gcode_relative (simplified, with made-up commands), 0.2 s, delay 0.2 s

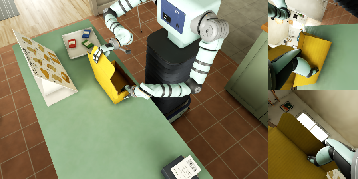R 543 -45 1050, 73 9 -68, 68 -1 73, 1, tips 13 34 103, 18 47 105, 4 47 104. L 487 106 844, 44 -12 -89, 9 99 -9, 4, tips 12 -33 103, 17 -49 105, 4 -50 105. Base. Camera 763 625 1775, -31 -47 -83, -82 57 -1

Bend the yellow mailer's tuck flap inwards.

T1 G91 G1 X-1.5 Y-0.3 Z-0.1 A0.2 B1.5 C0.1 S16.3
T1 M100 (thumb) -0.1 -7.5 0.5
T1 M100 (index) 0.0 8.6 0.1
T1 M100 (middle) 0.0 7.7 0.1
T2 G91 G1 X0.0 Y0.0 Z0.0 A0.0 B0.0 C0.0 S0.4
